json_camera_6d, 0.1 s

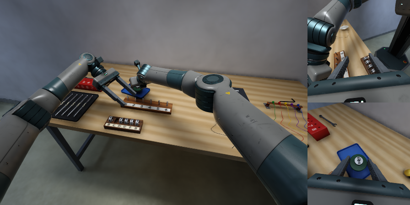R -107 -106 917, -27 13 95, 92 -24 29, 69. L -123 -21 677, 75 66 4, -46 56 -68, 80. Camera 553, 0 -77 -64
{"right": {"position": [-0.107, -0.106, 0.917], "rotation": [-0.270, -0.961, 0.055, 0.925, -0.243, 0.293], "gripper": 0.069}, "left": {"position": [-0.123, -0.021, 0.677], "rotation": [0.473, -0.495, -0.729, -0.462, 0.565, -0.683], "gripper": 0.080}}

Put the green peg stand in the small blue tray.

{"right": {"position": [-0.105, -0.090, 0.928], "rotation": [-0.269, -0.962, 0.053, 0.925, -0.242, 0.294], "gripper": 0.057}, "left": {"position": [-0.123, -0.021, 0.677], "rotation": [0.473, -0.495, -0.729, -0.462, 0.565, -0.683], "gripper": 0.080}}
